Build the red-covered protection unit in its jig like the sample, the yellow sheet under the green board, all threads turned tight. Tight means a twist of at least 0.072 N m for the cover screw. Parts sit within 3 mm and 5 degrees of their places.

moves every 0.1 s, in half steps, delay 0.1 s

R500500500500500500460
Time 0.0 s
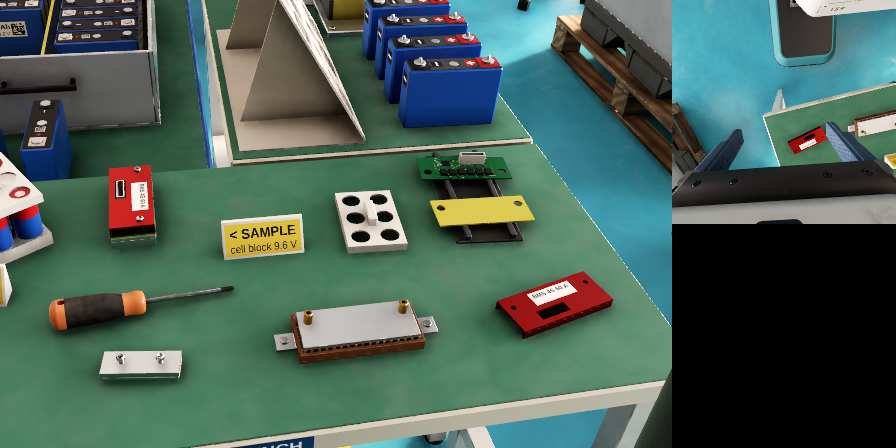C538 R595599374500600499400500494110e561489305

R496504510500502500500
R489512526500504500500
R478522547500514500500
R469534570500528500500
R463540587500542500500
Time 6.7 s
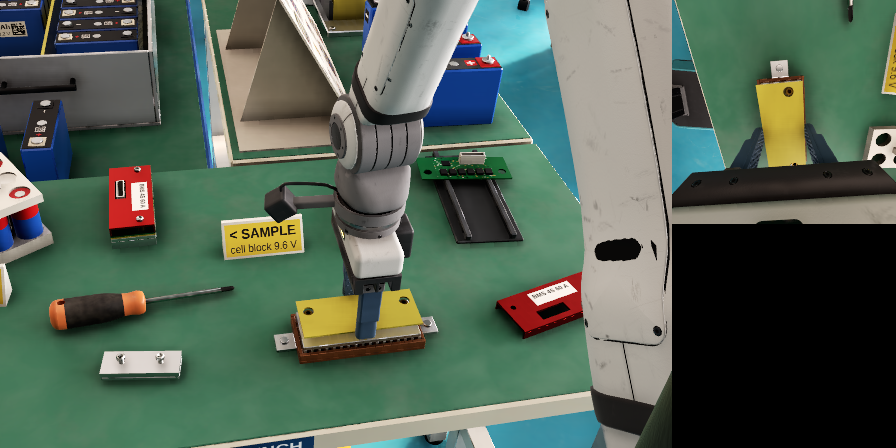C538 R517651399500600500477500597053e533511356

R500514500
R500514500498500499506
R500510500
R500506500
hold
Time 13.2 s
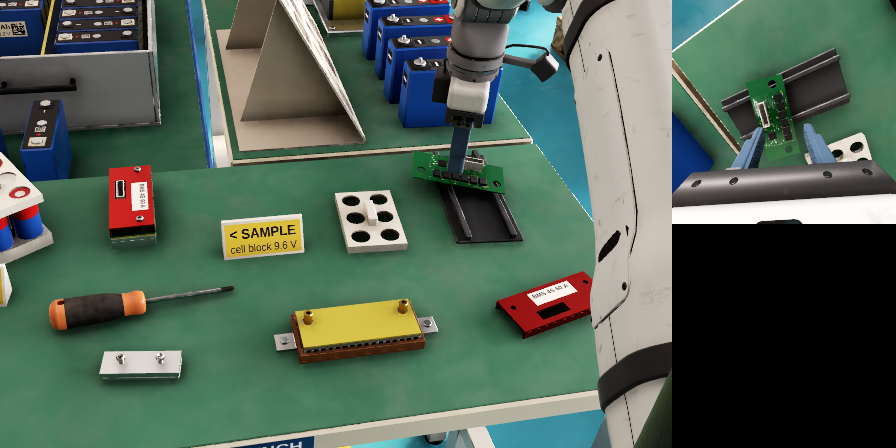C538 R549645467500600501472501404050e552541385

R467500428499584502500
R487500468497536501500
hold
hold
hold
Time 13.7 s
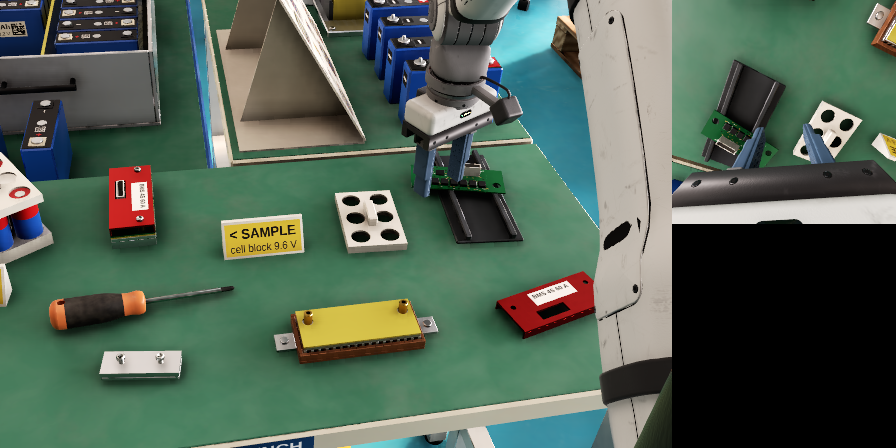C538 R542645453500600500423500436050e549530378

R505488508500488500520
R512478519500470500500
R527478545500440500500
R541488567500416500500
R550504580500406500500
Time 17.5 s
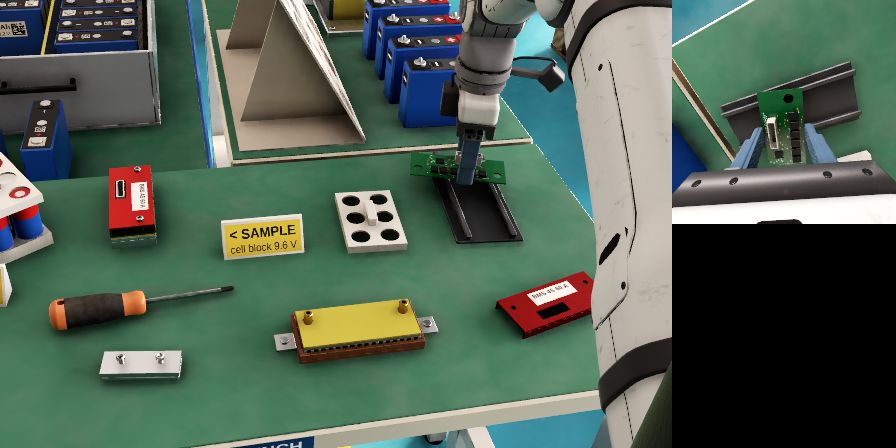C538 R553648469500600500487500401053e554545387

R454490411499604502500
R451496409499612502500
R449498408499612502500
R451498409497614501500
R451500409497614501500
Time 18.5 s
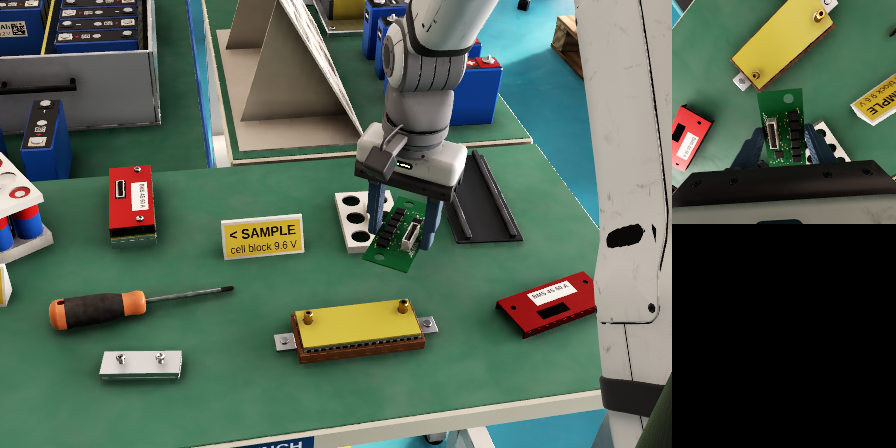C538 R528644422500600500411500546053e541515363

R451502411499604502500
R454508415499586502500
R464516433497560501500
R479524461498528499500
R492524486500508500500
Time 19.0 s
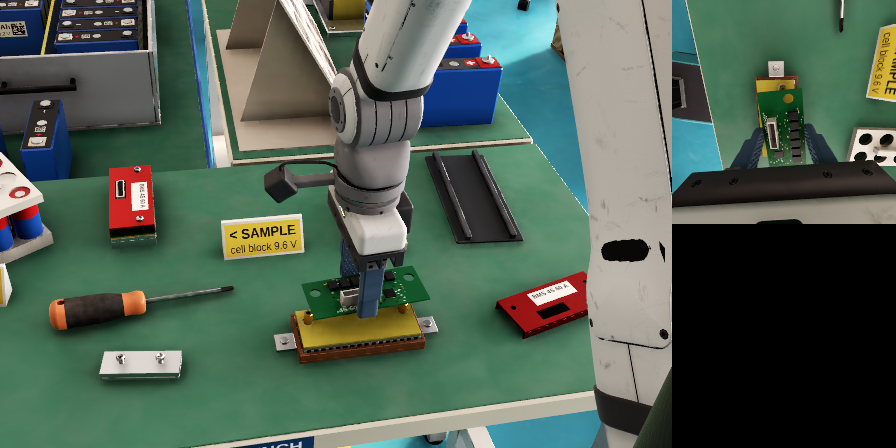C538 R516646400500600500474500597053e534509354

R499514497
hold
hold
hold
R500500500
R500502500500502500500
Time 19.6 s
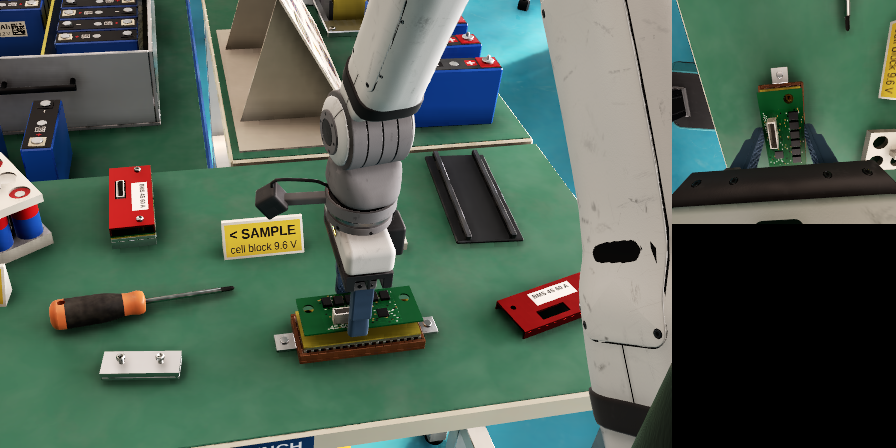C538 R515650398500600500478500597053e533510355

R500508500
R500512500
R500512500
R500510500
R500510500
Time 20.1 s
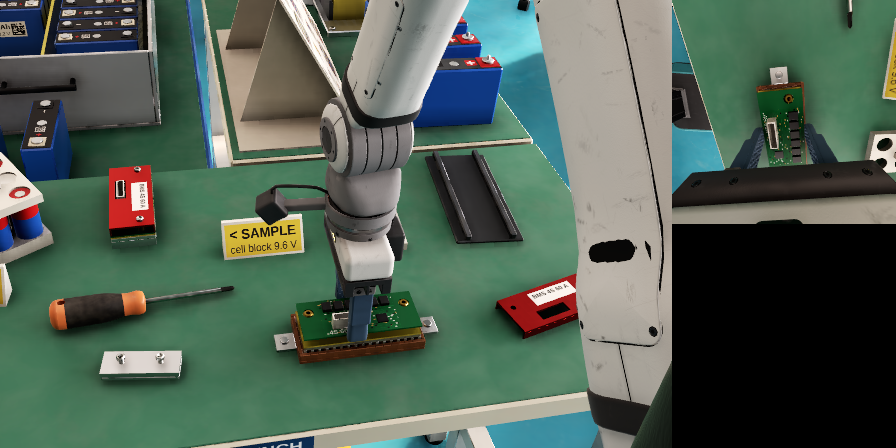C538 R515652398500600500478500598053e532512356

R500508500
hold
hold
hold
R500500500500500500517
hold
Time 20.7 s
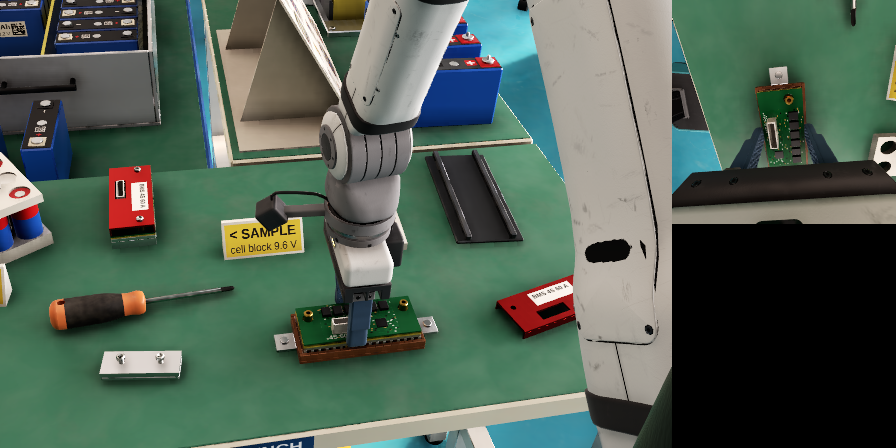C538 R515653398500600500478500598053e532513357

hold
hold
hold
hold
R500490500
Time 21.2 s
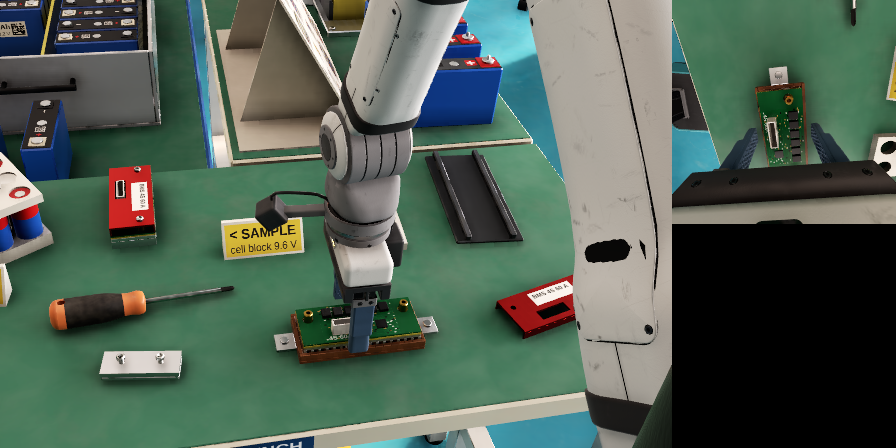C538 R515653398500600500478500598070e532513357

R500474500
R515458502
R540448508500496500500
R567454518500492500500
R587472523500488500500
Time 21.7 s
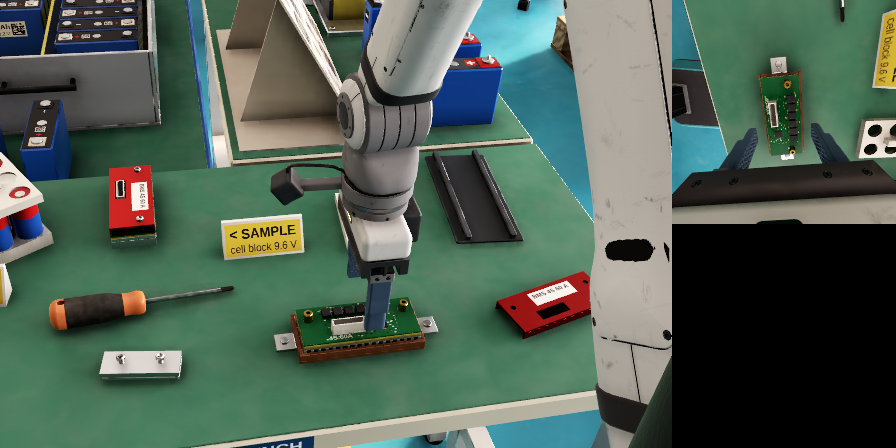C538 R520644400500600500476500597070e536508353

R600490524498488499500
R606498526498486499500
R605500527501486498500
R604500526501486498500
R604500526501486498500
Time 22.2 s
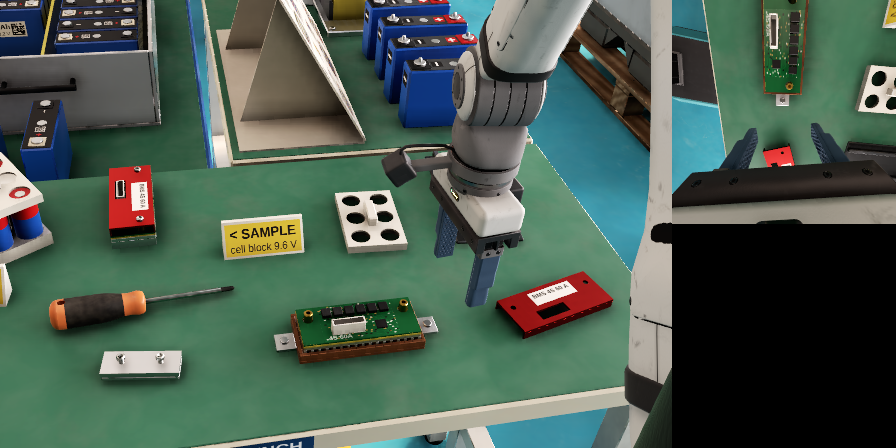C538 R546642407500600500465500594070e550506354

R604502526501484498500
R601504527501486498500
R593510524500488500500
R571520518498492499500
R540528508
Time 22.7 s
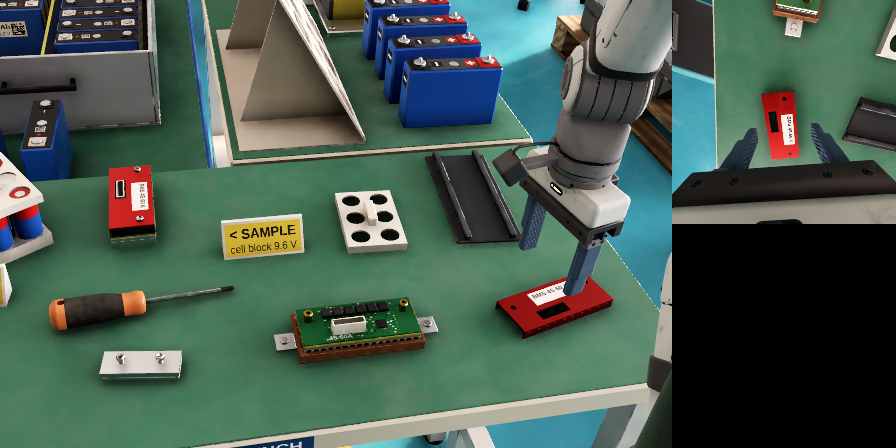C538 R572644413499600500454500589070e564509358

R512524503
R502512501
hold
hold
R498514499
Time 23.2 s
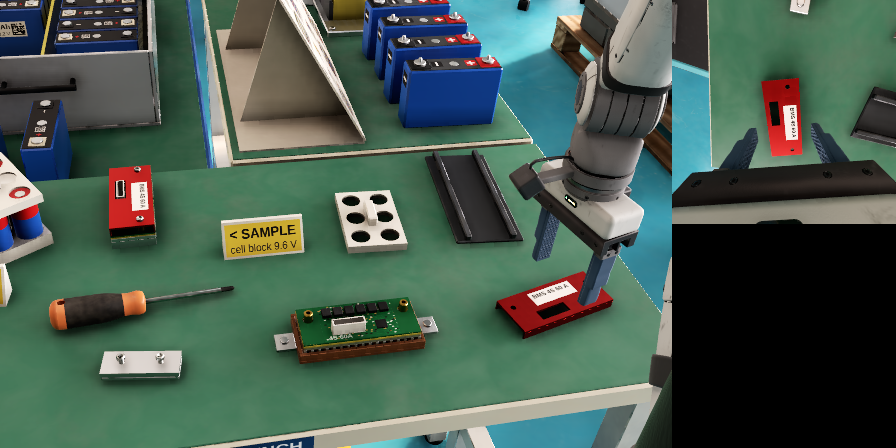C538 R575648414500600499453500588070e567513362

R498528499
R500540500
R500540500
R501534498
R501524498
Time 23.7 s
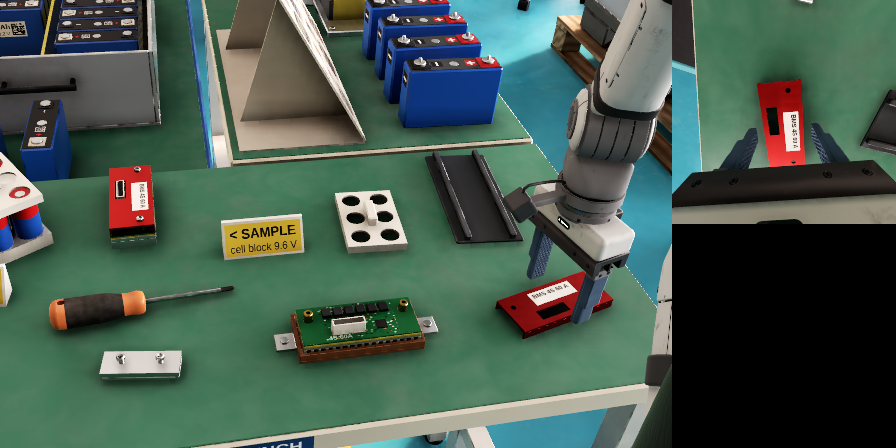C538 R575656414500600499453501588070e567517366

R500512500
hold
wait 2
R500500500500500500481
hold
hold
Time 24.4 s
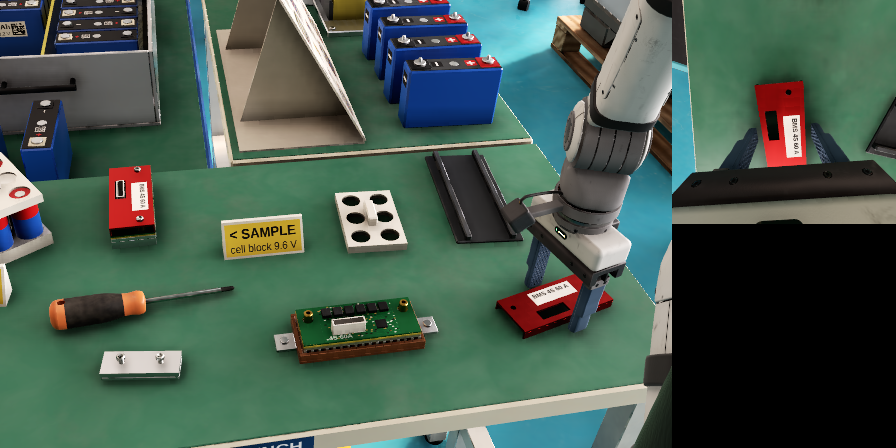C538 R575658414500600499453500588070e568519368

hold
hold
R500500500500500500496
R500490500
R501474498
R493450496502502501500
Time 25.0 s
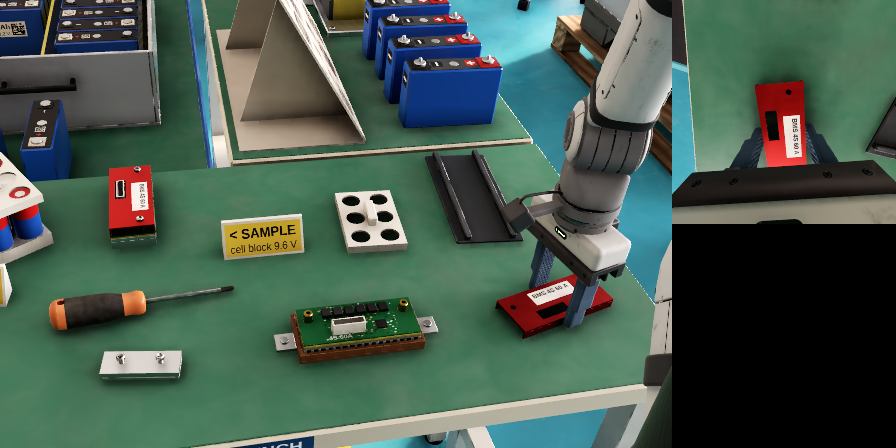C538 R575658414500600499453501588054e568519368

R478430494502504501500
R453430488500506500500
R424452482498510499500
R403476475500512500500
R395490473500514500500
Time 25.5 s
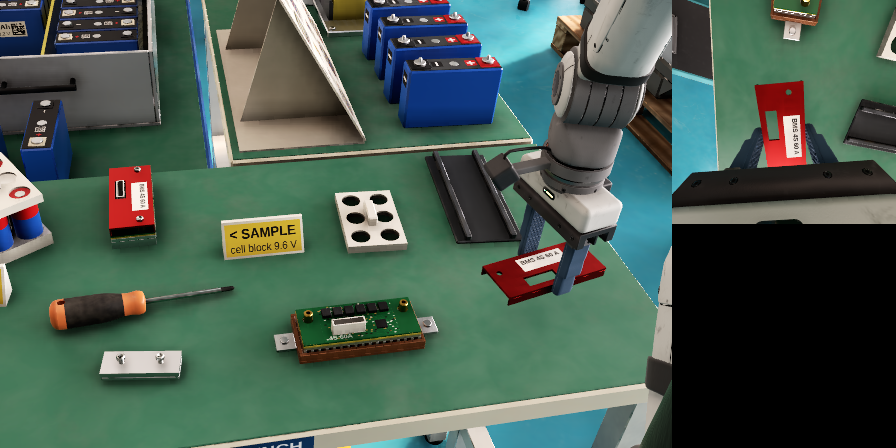C538 R566644411500600500458500591054e561509358

R395496473499514502500
R395500473499514502500
R395502473499514502500
R395500473502514501500
R398502475502512501500
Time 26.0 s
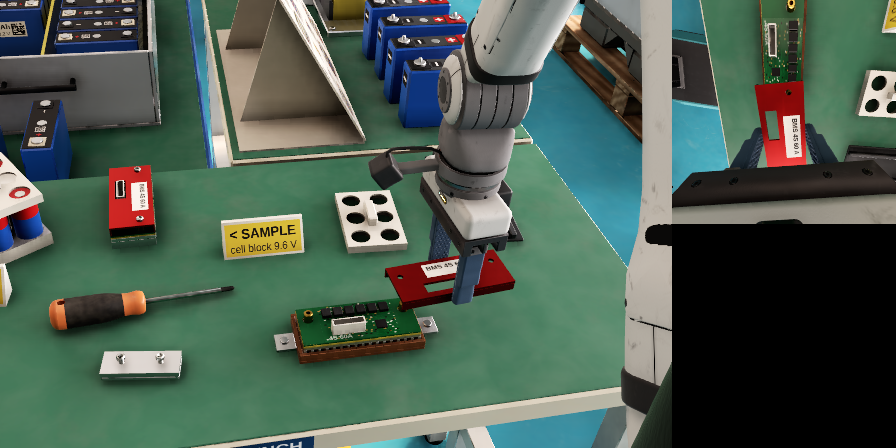C538 R538643404501600500470500595054e547506353

R404508476499510502500
R427518481499508502500
R460526489
R483522497
R496512500
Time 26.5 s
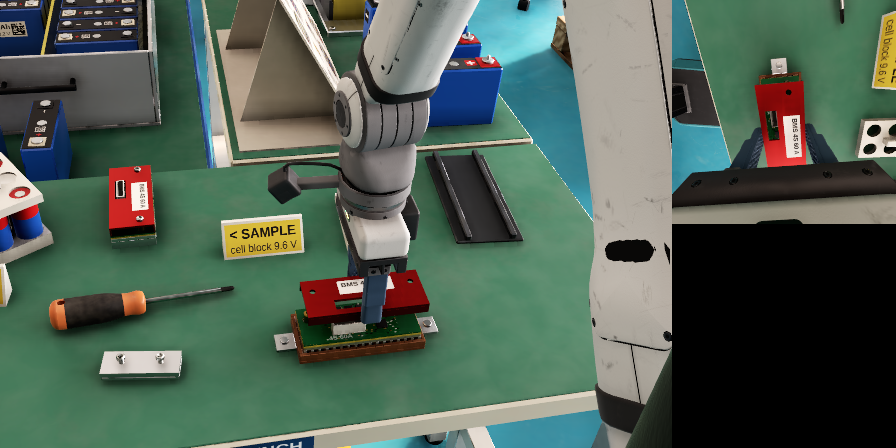C538 R518646399501600500477500597054e535508353

hold
hold
hold
R500500500
R500502500
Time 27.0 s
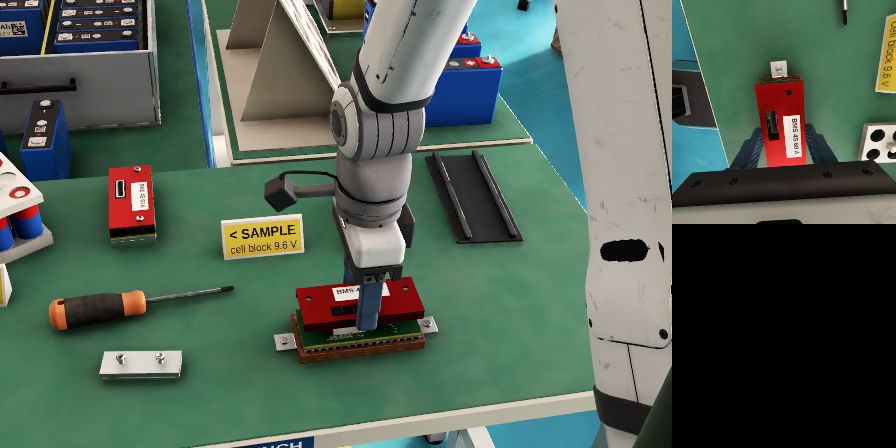C538 R517648399500600500477500597054e534509354

R500508500
R500514500
R500516500
R500516500
R500514500
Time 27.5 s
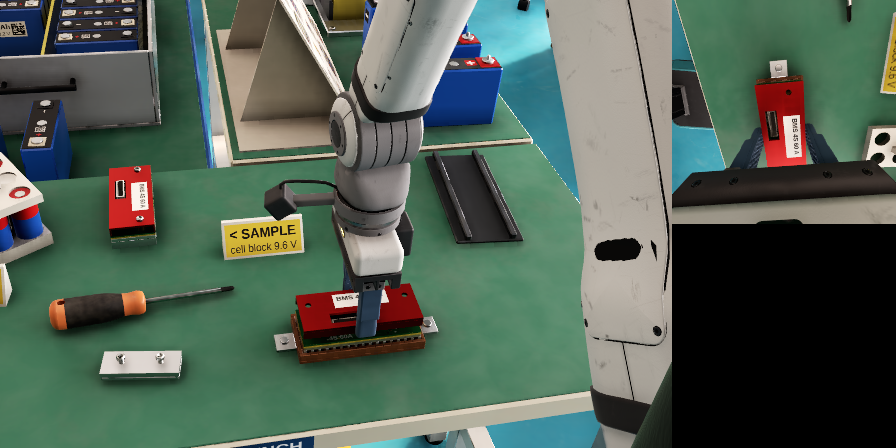C538 R517651399500600500477500597054e534511356

R500508500
hold
R500500500
hold
hold
R500500500500500500516
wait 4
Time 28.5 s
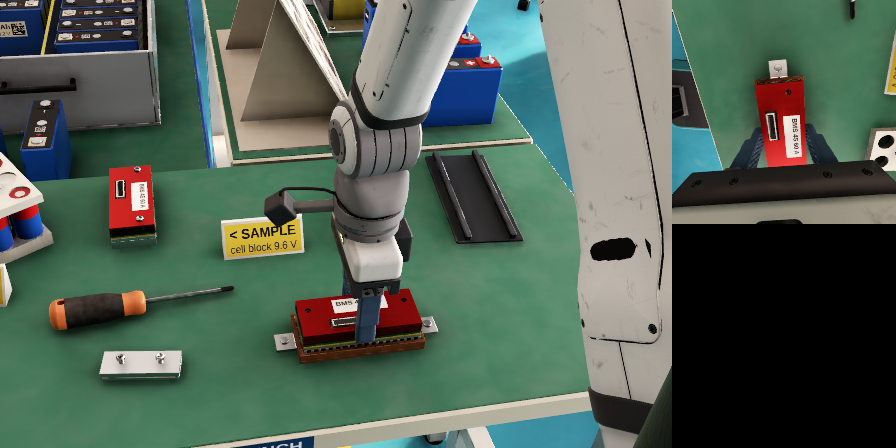C538 R517652399500600500477500597054e533512357

hold
hold
hold
R501496498
R501482498
R495464497500496500500
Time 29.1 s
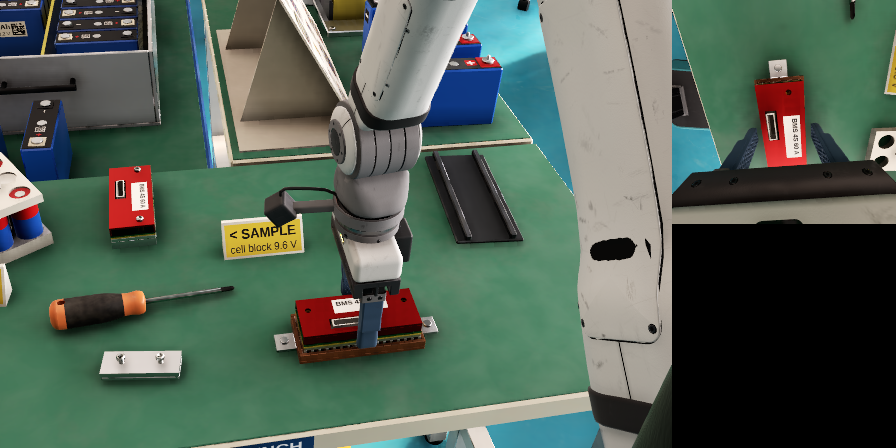C538 R517652399500600500477500597070e533512357

R474452493500478500500
R449450487500452500500
R433464482500422500500
R427482481500400500500
R425494480500390500500
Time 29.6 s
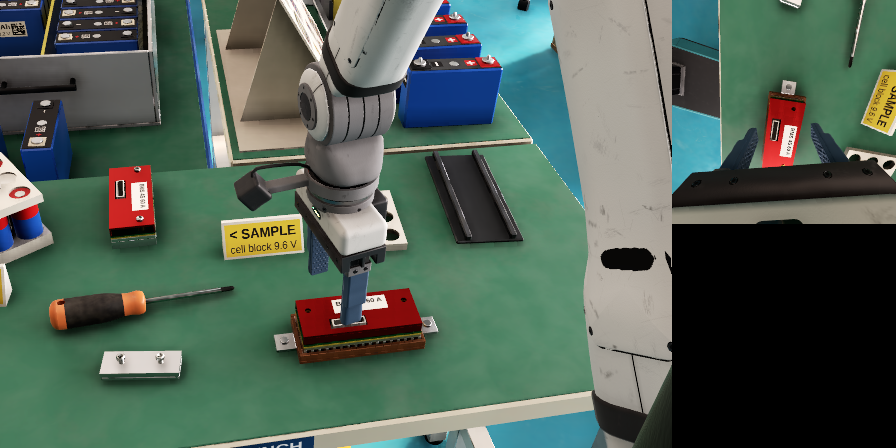C538 R508642397500600500447500585070e531506349

R424498479500386500500
R424500479500386500500
R425500480500388500500
R425500480500388500500
R424500479500386500500
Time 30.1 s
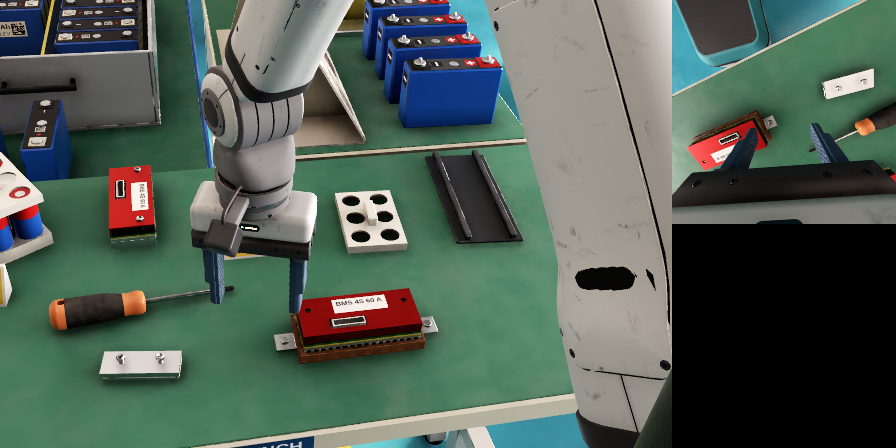C538 R488641391500600500400500499070e521508345

R424500479500386500500
R424500479500386500500
R425502480500386500500
R425504480500388500500
R427516481500400500500
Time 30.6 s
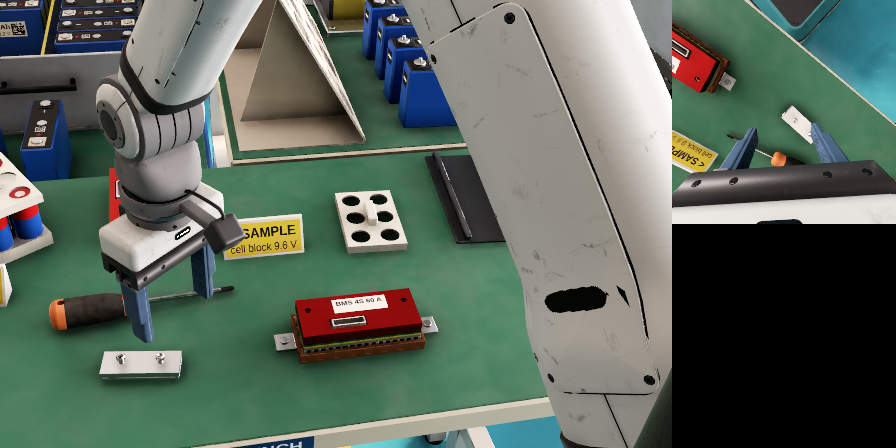C538 R469641386500600500450500414070e511512343

R436528482500416500500
R460536489502448501500
R483534497
R500520500499496502500
hold
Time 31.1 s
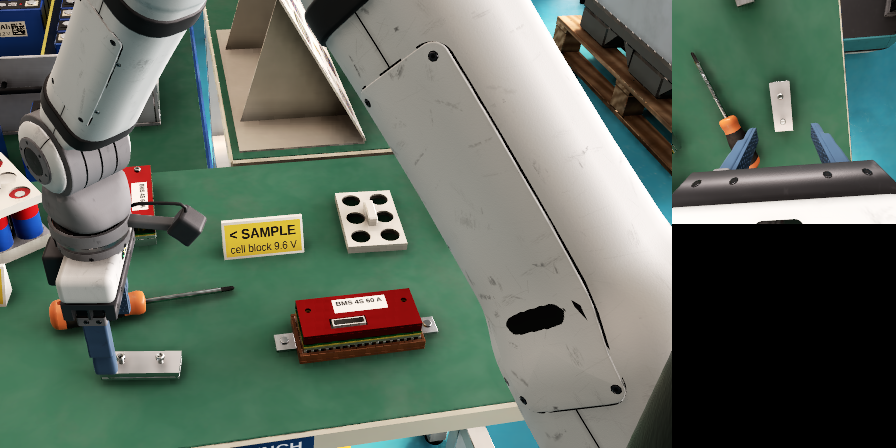C538 R455648382500600500508500400070e501519343

R501500498
R501500498
R500502500500502500460
R503514502500502500460
R505526503501500498460
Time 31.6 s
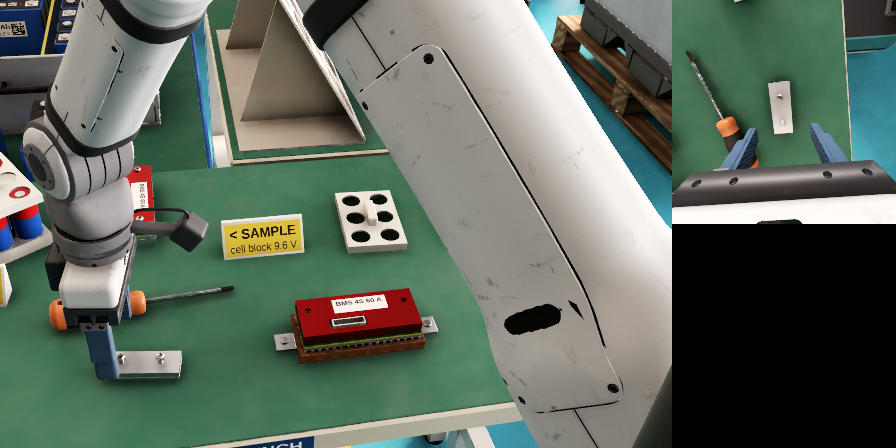C538 R456649382500600500508500400068e501519343

R503528502501500498463
R500522500
hold
hold
R500500500
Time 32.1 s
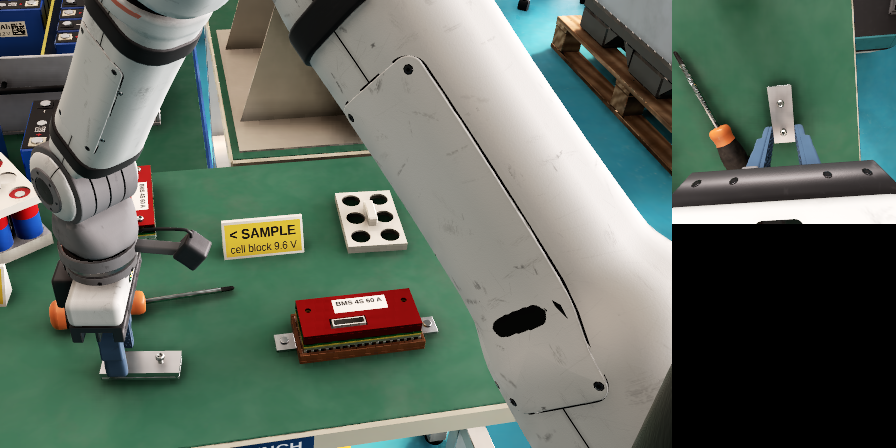C538 R456655383501600500508500400023e499522345

hold
R500500500500500500478
hold
hold
hold
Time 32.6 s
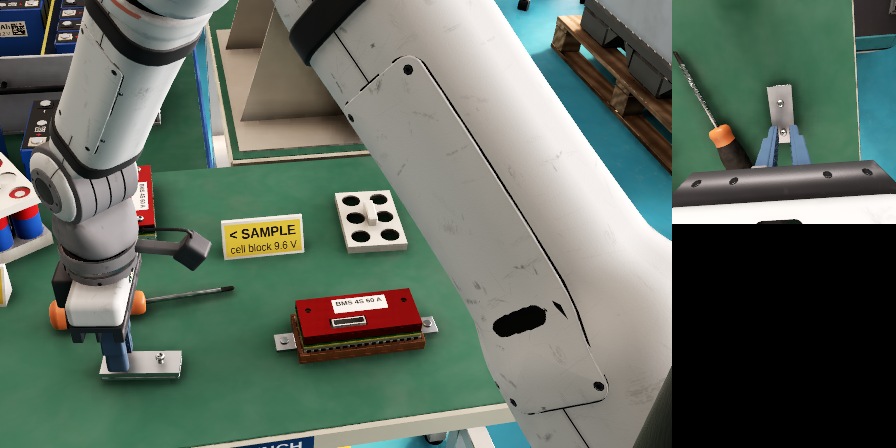C538 R456655383501600500508500400010e499522345

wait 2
R500498500
R500490500
R502478501
R504460500
R512448503500496500500
